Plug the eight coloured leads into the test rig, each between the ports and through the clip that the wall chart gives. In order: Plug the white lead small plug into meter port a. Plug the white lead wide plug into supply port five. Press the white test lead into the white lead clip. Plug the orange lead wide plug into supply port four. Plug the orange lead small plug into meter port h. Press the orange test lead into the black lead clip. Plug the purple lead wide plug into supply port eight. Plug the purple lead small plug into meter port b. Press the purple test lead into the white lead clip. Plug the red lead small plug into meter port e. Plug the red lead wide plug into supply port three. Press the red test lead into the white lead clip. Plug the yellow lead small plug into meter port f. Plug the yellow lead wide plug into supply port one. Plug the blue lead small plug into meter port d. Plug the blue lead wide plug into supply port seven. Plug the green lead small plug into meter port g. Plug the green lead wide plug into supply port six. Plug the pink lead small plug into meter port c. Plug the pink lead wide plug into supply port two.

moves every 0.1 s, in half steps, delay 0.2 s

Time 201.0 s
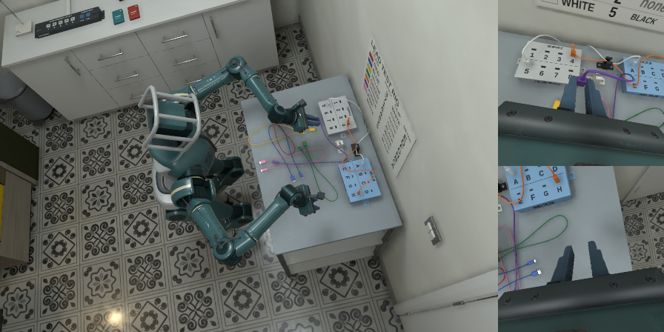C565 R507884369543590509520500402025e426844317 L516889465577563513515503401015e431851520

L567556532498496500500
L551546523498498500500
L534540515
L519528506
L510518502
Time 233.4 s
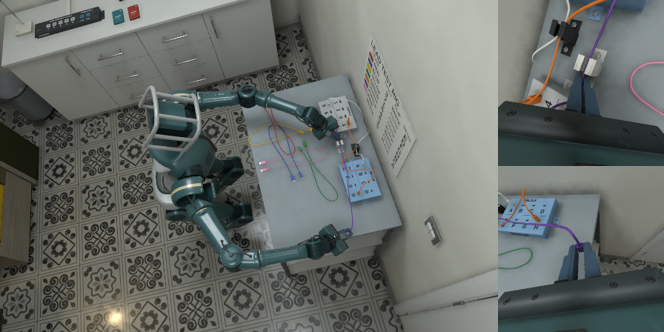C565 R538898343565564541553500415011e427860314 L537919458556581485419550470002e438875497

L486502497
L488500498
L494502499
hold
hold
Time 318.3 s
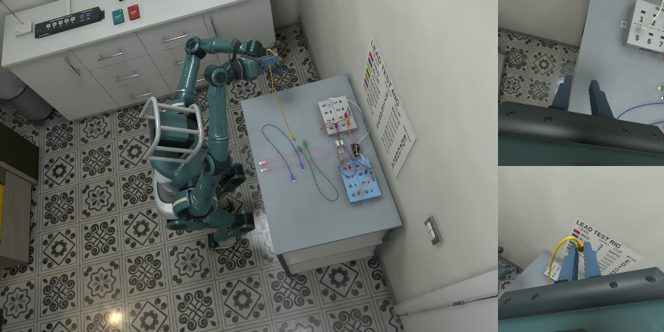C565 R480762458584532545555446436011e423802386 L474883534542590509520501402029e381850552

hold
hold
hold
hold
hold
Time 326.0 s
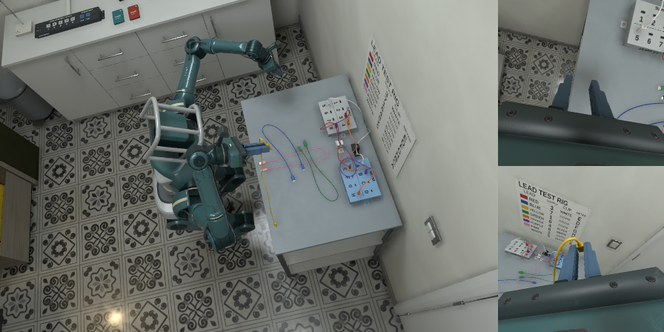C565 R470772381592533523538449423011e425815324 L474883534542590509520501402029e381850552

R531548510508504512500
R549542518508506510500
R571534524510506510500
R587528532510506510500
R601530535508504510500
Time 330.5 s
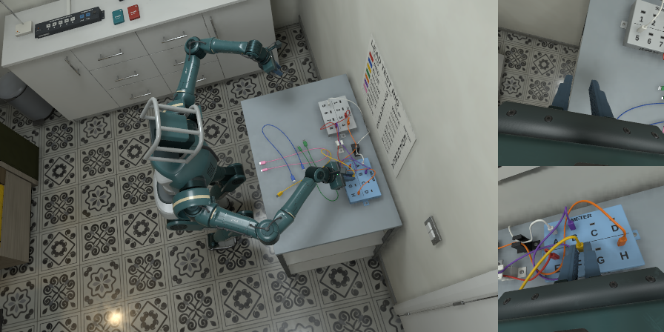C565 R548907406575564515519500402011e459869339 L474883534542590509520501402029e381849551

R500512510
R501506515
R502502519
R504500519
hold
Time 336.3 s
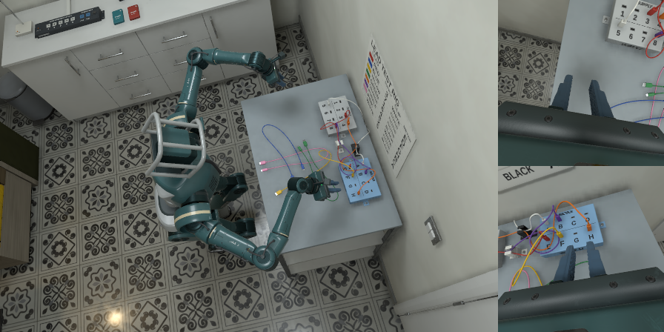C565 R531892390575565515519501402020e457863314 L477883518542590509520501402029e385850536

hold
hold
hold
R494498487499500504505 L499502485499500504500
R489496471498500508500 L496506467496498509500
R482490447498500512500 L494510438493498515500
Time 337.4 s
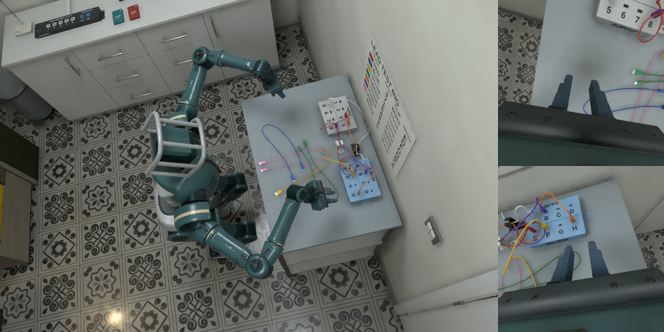C565 R525890375566574513519500402025e450861304 L476886501528596504523497403029e394846532

R461482397495500526500 L484520364485494536500
R468484414496500522500 L484520364487494536500
R478488438497500516500 L486518365487494536500e578494424
R485494460498500512500 L486520367487494534500
R492498480 L486520367489494535500
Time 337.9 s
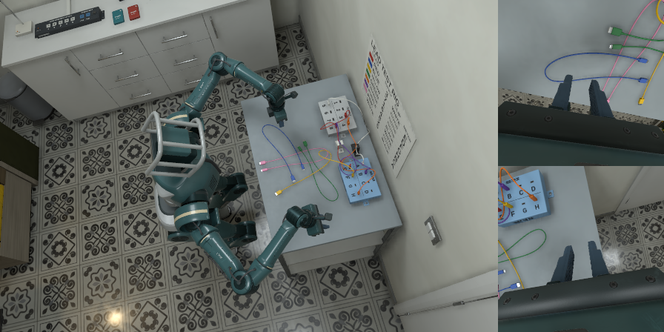C565 R515885348547588510519500402025e438860292 L472892466497600493529494405029e415841517

L484518366489494535500
L484516366489494536500
L485516369489496535500
L486522375489496533500
L488528387490496531500
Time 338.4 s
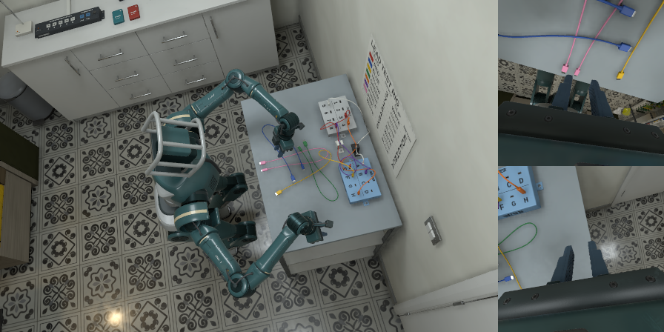C565 R512884343543590509519500402025e436860290 L468896432467593483537496407029e434845494

L490538406493496525500
L492548425494496521500
L494554446495496515500
L497552463496498509500
L498540477499498504500
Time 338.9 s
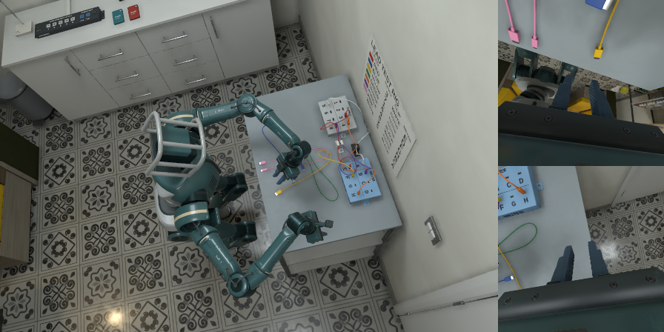C565 R512884343543590509519500402025e436860290 L465905404445580475540499408029e443857471

L498526487500500502500
L499512496500500502500
L500504498
hold
hold
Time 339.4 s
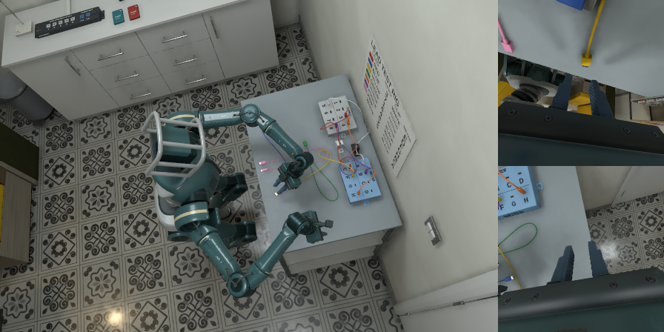C565 R512884343543590509519500402025e436860290 L465914398441577473541500409029e444864465

L504512501500492500500
L508526502500486500500
L508538502500482500500
L508540502500484500500
L506532501500490500500
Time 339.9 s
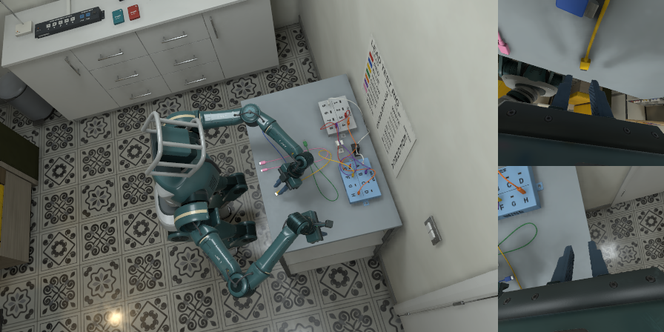C565 R512884343543590509519500402025e436860290 L465916398443576471546500411029e444865467

L502522500
hold
hold
L500502500500500498471
hold
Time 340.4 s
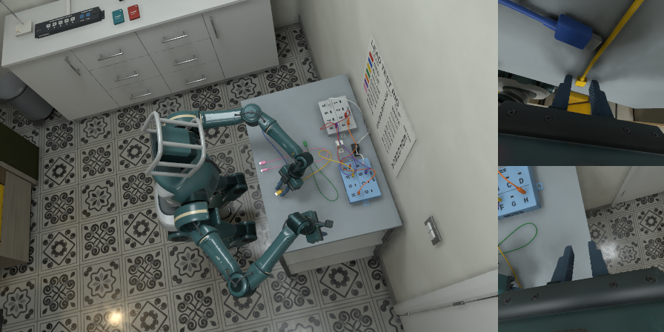C565 R512884343543590509519500402025e436860290 L466923398445576466552500415029e444868469

L500502500500500500500
hold
hold
hold
hold
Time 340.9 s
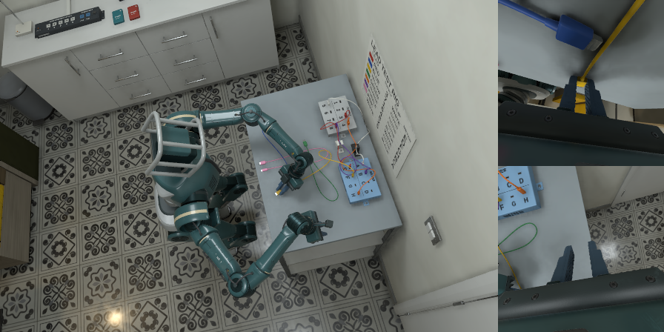C565 R512884343543590509519500402025e436860290 L467923399445577466552500415015e444868469

hold
L500494500500500498500
L502486500501500494500
L508472512502500488500
L518462524504502482500
L534456545507504475500
L548452567508504469500e488438538
L562454588510504461500
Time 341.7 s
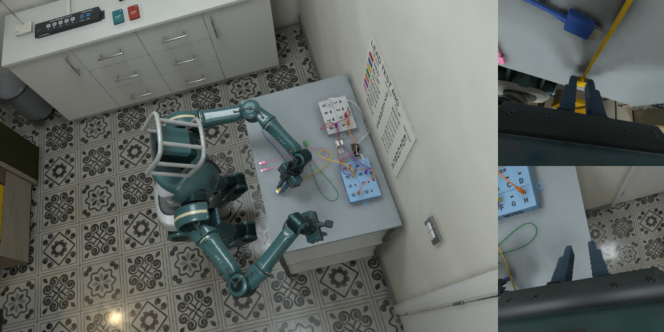C565 R512884343543590509519500402025e436860290 L468918401451581468552497415015e443863472

L572456602512506458500
L575458607515508456500
L577460607515506456500
L576468609515506456500
L578476611515506456500
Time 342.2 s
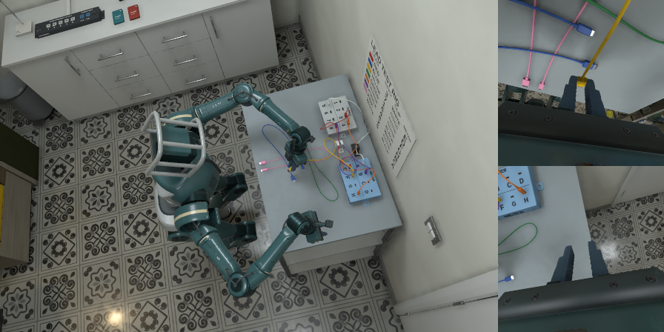C565 R512884343543590509519500402025e436860290 L484906424480596478545489411015e439849484

L579486614517506456500
L581492614517506456500
L579496616517506456500
L579498616519506457500
L579496616519506457500
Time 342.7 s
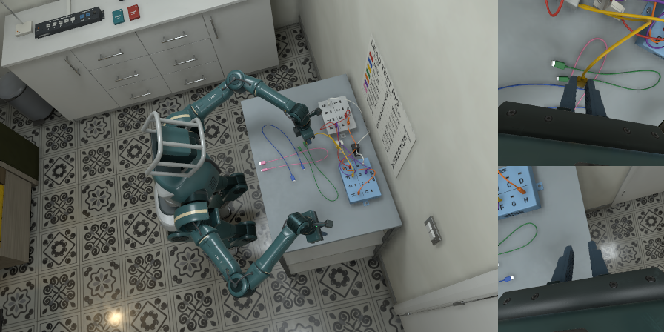C565 R512884343543590509519500402025e436860290 L504901453517598492535486407015e432843497

L579496616519506457500
L579496618521506457500e484514531
L577496615520504459500e487516524
L574498609520504461500e495522517
L568504597517504465500
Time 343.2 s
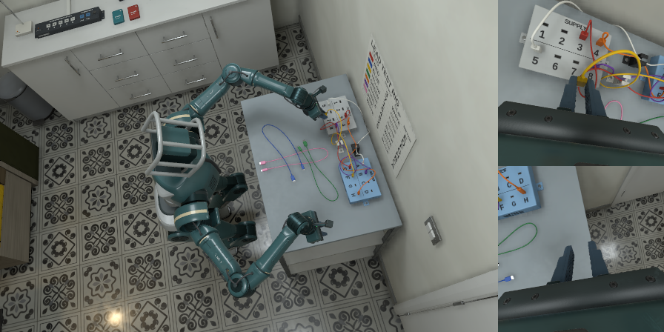C565 R512884343543590509519500402025e436860290 L524900483552585506524491403015e426846508

L556516576514502470500
L544528556510500480500
L529536530504500489500
L516534513501500494500
L507526504
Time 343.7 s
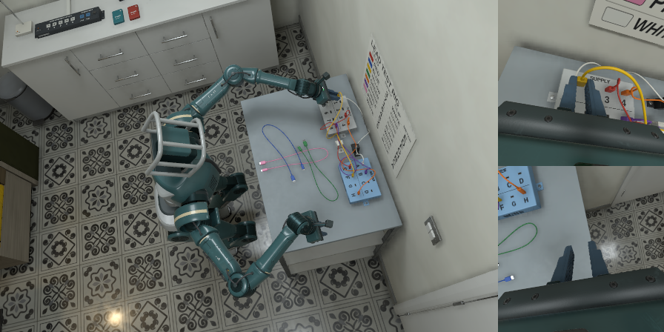C565 R512884343543590509519500402025e436860290 L540902506573566515520500402015e427853510

L502516500
hold
hold
hold
L498512500
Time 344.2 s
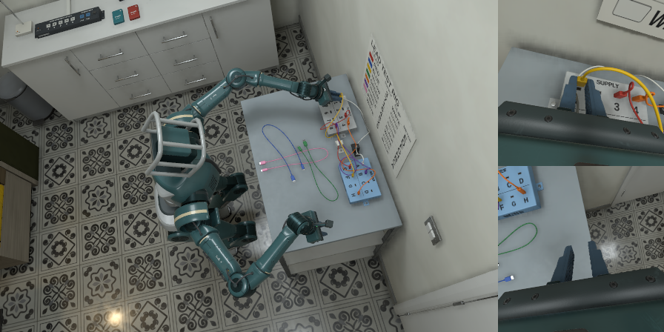C565 R512884343543590509519500402025e436860290 L542908507575564515520500402015e428857509

L498522500
L498522500
L500514500
L502512500
L502514500
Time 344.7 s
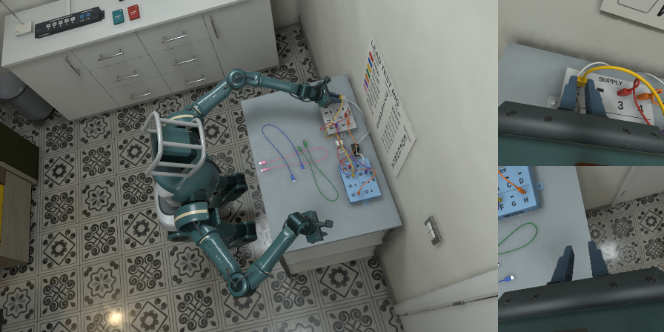C565 R512884343543590509519500402025e436860290 L542911507575564515520500402015e428859509

L502518500
L500526500
L500534500
L500540500
L500540500
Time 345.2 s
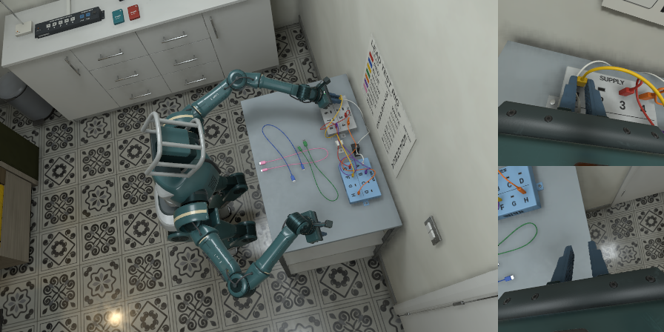C565 R512884343543590509519500402025e436860290 L542913507576563515520500402015e429860509

hold
L500526500
L500520500
L500510500
L500502500
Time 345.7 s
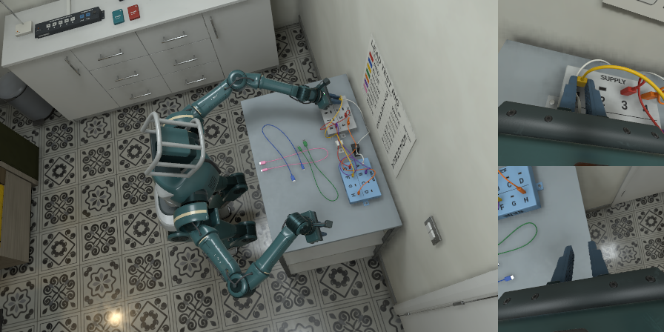C565 R512884343543590509519500402025e436860290 L542914507577562515520500402015e429861509

hold
hold
hold
hold
R498502508494496501500 L500502500500500500510
R496504518490490500500 L500502500500500500509
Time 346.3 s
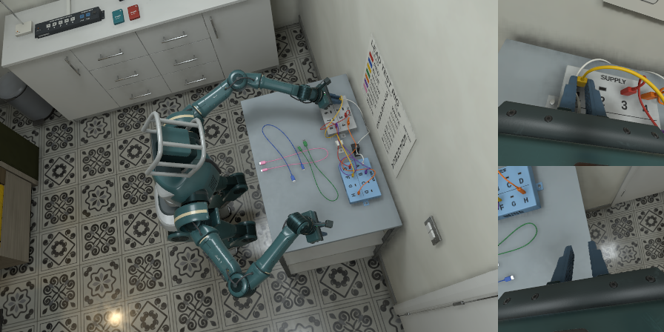C565 R512884343543590509519500402025e436860290 L542914507575564515520500402015e429860509

R493508533484482501500e517488516 L500502500
R491512543477476502500e527486526 L498500500
R488514559469470502500e537480538 L492494498
R486516569465464503500 L484484499
R486514573464462505500 L472466497e475464522
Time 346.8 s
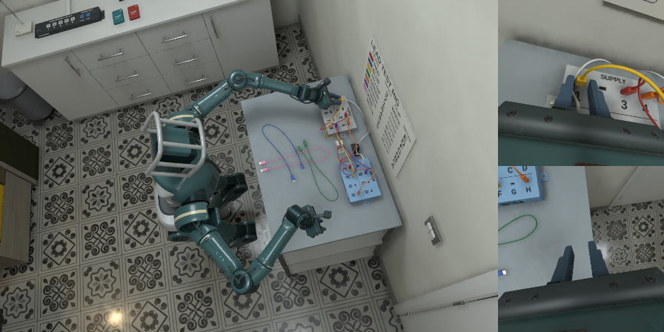C565 R511885349542591503530490405025e440858294 L542914507575564515520500402024e429860509

R486516573464462507500 L461450492
R484518570465462509500 L446434493499500504500
R486516573465462511500 L435428499498500508505
R486516573465462513500 L419428508498500512500
R486516573465462513500 L403438517496500518500
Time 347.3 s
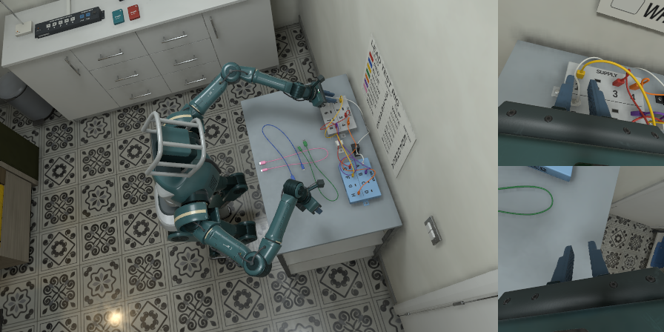C565 R508889367538591487560465428025e452853308 L533904506575565515520500402024e422852515

R486516573467462514500 L386454528495502524500e417468549
R486516573466462516500e525476591 L377464535496502530500e413476546
R484516572466462518500e515462597 L372472538496500532500e414488542
R486514573468464518500e506458601 L373474536494500531500e417498537
R486514573469464520500e502468604 L383478534494500529500e425504530
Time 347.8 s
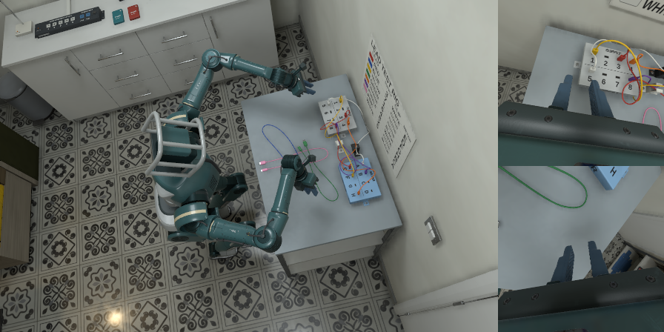C565 R504893386534589471584457466025e461849331 L507890511563576513520500402029e402842528

R486514573469464522500e495474609 L400480529495500526500e438506522
R486514573469464522500e488476614 L429486520496500520500
R486514573469466522500e484494611 L453490513497500514500
R488520569471468523500e486516603 L476496507
R489530563473472523500
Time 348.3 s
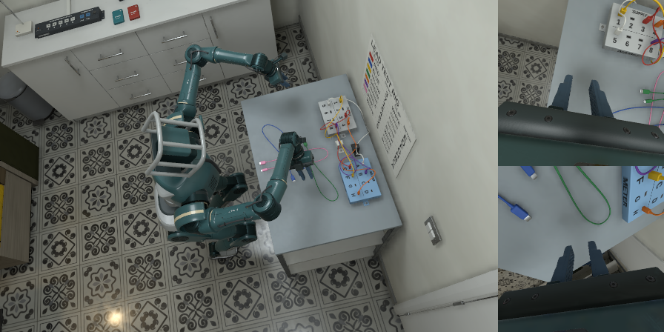C565 R500897405529584455595470507025e461840359 L480884518545589509520500402029e384843535

R491542555478476520500
R490550549482480517500
R493554537487484512500
R495550527490488508500
R496538518495492505500
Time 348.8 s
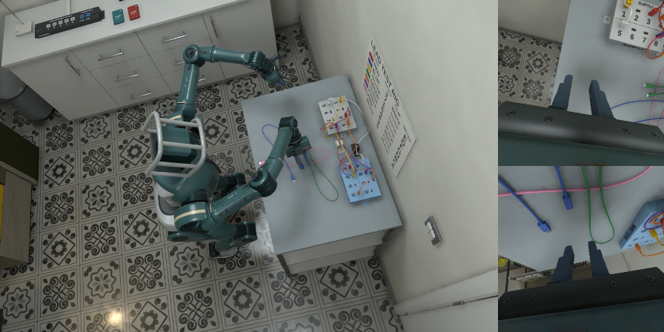C565 R497906421526578443594494533025e457849383 L477884519542590509520500402029e383843535

R498526512497496504500
hold
R500504502
R500500500
hold
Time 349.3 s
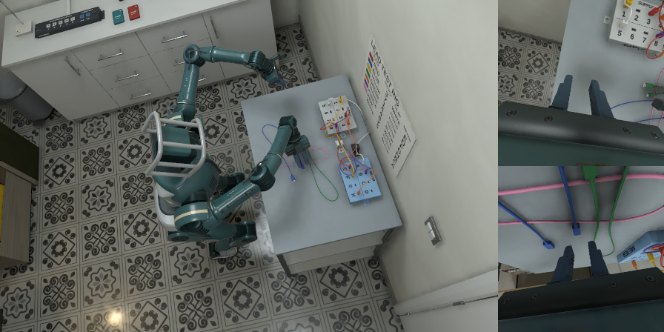C565 R496915426525576441592500539025e455856390 L477884519542590509520500402029e383843535

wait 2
R499508504500506500500
R497516505500514500500
R495528507500518500500
R495532507500516500500
R495528505500510500500
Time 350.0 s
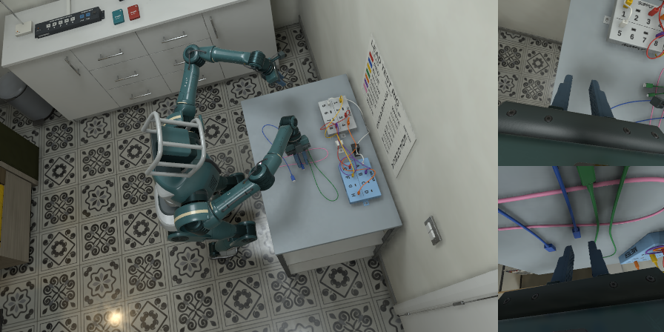C565 R495916426522577440594500535025e454858392 L477884519542590509520500402029e383843535

R498516502
R500508500
hold
hold
R500502500500500500475
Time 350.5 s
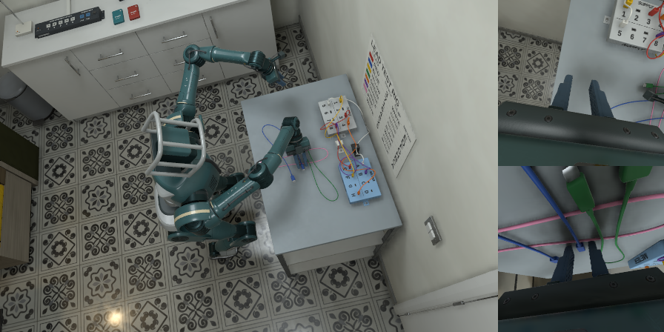C565 R495922427518577438596500528025e453863395 L477884519542590509520500402029e383843535

hold
R500502500
hold
hold
hold
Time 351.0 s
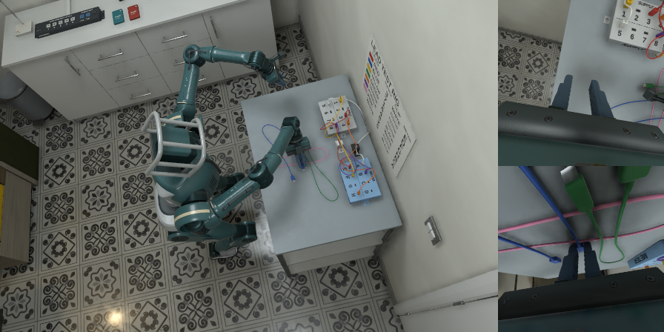C565 R495922427518576438596500527011e453863395 L477884519542590509520500402029e383843535

R500494500502500498500
R500484500505500497500
R502462502509500494500
R502442502513502488500
R503418505520504482500
R505402507527504479500
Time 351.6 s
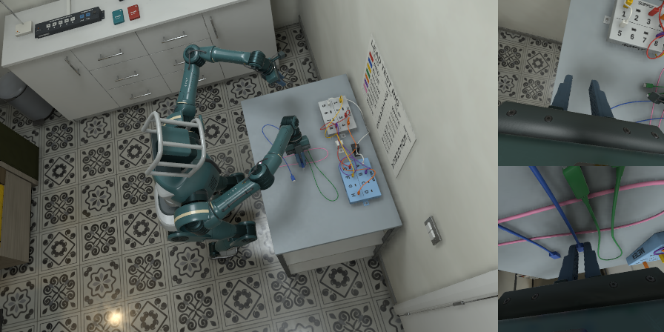C565 R495916428521579442596495528011e454860393 L477884519542590509520500402029e383843535

R504386509531504476500
R502380511532506474500
R502376513534506472500
R502374513536506472500
R501374515538506475500
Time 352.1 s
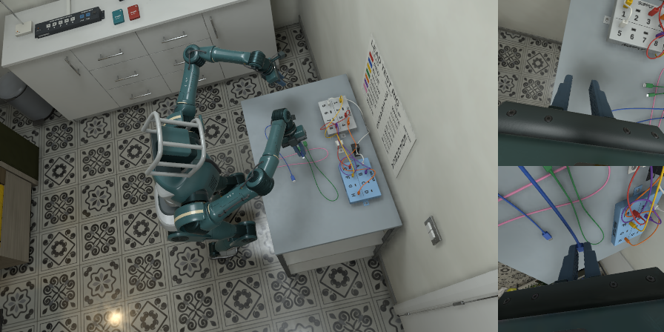C565 R496889430536585461593469519011e455840380 L477884519542590509520500402029e383843535

R499374516538506475500
R498374518537506477500
R496372520537506477500
R495374524539504477500
R493374525539504477500
